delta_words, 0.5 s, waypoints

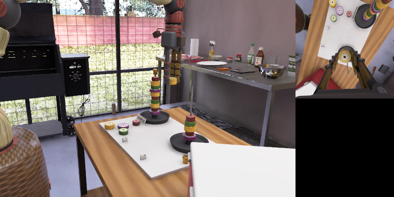R 95 203 968, -1 100 0, 62 0 79, 42. Camera 487, 0 29 96, 100 -1 0

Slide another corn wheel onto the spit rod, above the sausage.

R right 81 up 28 near 46 tipaway 0 close 6
